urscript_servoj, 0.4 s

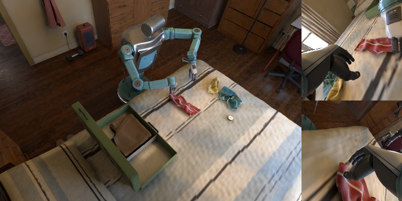R joints 77 16 -58 83 79 -81 -53, 553 -12 54, 9 -5 -99, -27 96 -8, 36, tips 15 21 124, 21 72 125, 4 72 125. L joints 116 54 -101 116 57 -49 51, 607 168 156, 13 -6 -99, -90 42 -14, 39, tips 15 -20 124, 21 -74 125, 4 -74 125. Torso joints 113. Base. Camera 1235 -1018 1409, -42 45 -79, 66 75 7
servoj([1.3396, 0.2848, -1.0195, 1.4435, 1.3798, -1.4186, -0.9263]) # right
rq_move(160) # right
set_thumb([0.015, 0.021, 0.124]) # right
set_index([0.021, 0.072, 0.125]) # right
set_middle([0.004, 0.072, 0.125]) # right
servoj([2.0164, 0.9345, -1.7642, 2.0174, 0.9982, -0.8622, 0.8883]) # left
rq_move(152) # left
set_thumb([0.015, -0.020, 0.124]) # left
set_index([0.021, -0.074, 0.125]) # left
set_middle([0.004, -0.074, 0.125]) # left
set_torso([0.113])
set_base([0.000, 0.000, 0.0000])

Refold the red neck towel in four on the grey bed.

servoj([1.2957, 0.2796, -1.0351, 1.4070, 1.3533, -1.3725, -0.9727]) # right
rq_move(161) # right
set_index([0.021, 0.071, 0.126]) # right
set_middle([0.004, -0.075, 0.125]) # left
set_base([0.000, 0.000, 0.0001])
